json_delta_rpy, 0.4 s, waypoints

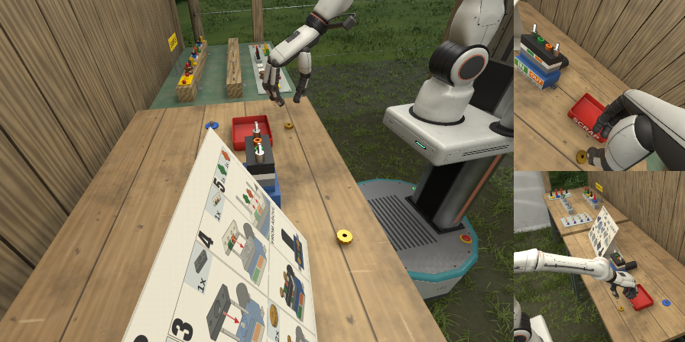R 597 -26 115, 0 1 -100, 100 -2 0, 30, tips 21 41 177, 30 91 179, 6 92 178, -18 93 173, -39 96 155. Camera 826 693 439, -12 -77 -63, -98 20 -6

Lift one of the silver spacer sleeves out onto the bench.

{"arm": {"position": {"x": 55.5, "y": 113.6, "z": 64.4}, "rotation": {"roll": 0.0, "pitch": 0.3, "yaw": 0.1}, "grip": 0.20, "thumb": {"thumb_x": -0.1, "thumb_y": 1.6, "thumb_z": 0.0}, "index": {"index_x": 0.0, "index_y": -1.5, "index_z": -0.5}, "middle": {"middle_x": 0.0, "middle_y": -1.6, "middle_z": 0.0}, "ring": {"ring_x": 0.0, "ring_y": -2.8, "ring_z": 0.0}, "little": {"little_x": 0.0, "little_y": -2.9, "little_z": 0.0}}}
